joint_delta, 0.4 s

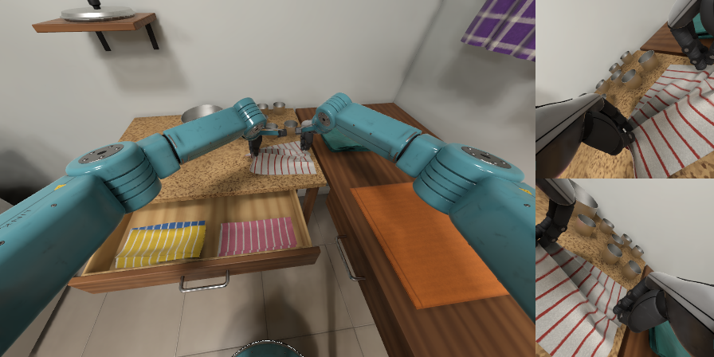R joints 90 17 -78 52 56 -56 34, 741 -136 834, 2 1 -100, 99 12 2, 0, tips 12 46 121, 24 50 126, 3 52 126. L joints 91 4 -81 53 43 -69 62, 712 43 834, 1 0 -100, -99 -13 -1, 0, tips 17 -43 122, 20 -57 125, 3 -54 124. Torso joints 203. Base. Head 0 47. Camera 193 0 1255, 68 0 -73, 0 -100 0

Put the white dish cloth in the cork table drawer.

R489502516508517512501506t499491501i500506501m500505500 L495514506519498509510500t502475487i500521490m501508496 B500500500 E500501
